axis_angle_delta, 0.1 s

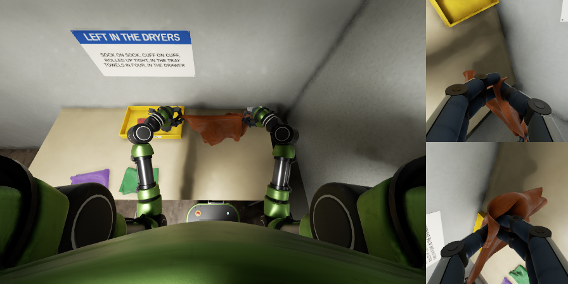R 541 -161 1173, 55 33 -76, -65 -39 -65, 0, tips 0 -8 147, 12 8 148, -12 6 148. L 543 159 1172, 55 -34 -76, 65 -40 65, 0, tips 0 4 145, 12 -4 147, -12 -4 147. Base. Head 0 63. Camera 96 0 1784, 45 0 -89, 0 -100 0

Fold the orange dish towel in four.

right position: 0.0 -0.9 0.0; rotation: -0.15 -0.54 -0.83 0.1; thumb: 0.0 0.7 -0.3; index: 0.0 -0.6 -0.2; middle: 0.0 -0.4 -0.2
left position: 0.0 0.0 0.0; gripper: 0.0; thumb: 0.0 -2.4 -1.5; index: 0.0 1.9 -1.0; middle: 0.0 2.0 -1.1
base: 0.0 0.0 0.0
head: 0.1 0.0
